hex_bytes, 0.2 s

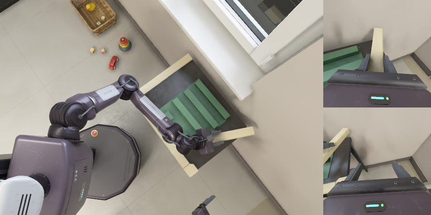R 240 1067 -275, 71 59 39, 48 0 -88, 90. L 268 1108 32, 82 55 16, 19 1 -98, 41. Base. Camera 1193, 0 99 16, 100 0 0

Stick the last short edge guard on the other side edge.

8008008008008008002EC82391987296C7ED719C12800800800
